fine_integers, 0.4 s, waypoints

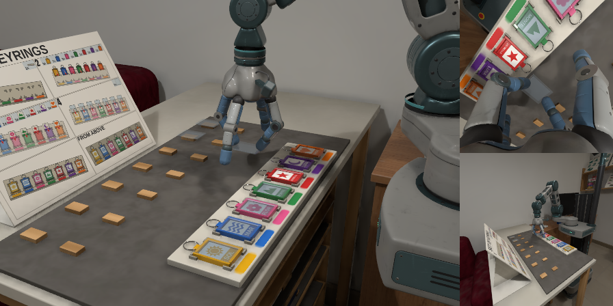R 468 -64 925, 1 -1 -100, 100 -1 1, 38, tips 0 -29 157, 98 0 156, 0 28 156, -98 0 156. Camera 106 743 1276, 41 -82 -39, -89 -45 0
46831,-6410,92497,22180,22054,78,3769,0,-2862,15650,9781,0,15570,0,2807,15612,-9763,0,15618

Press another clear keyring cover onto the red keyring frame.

39361,-5790,91575,22245,22277,116,2302,0,-2603,15551,9740,0,15589,0,2260,15441,-9788,0,15592
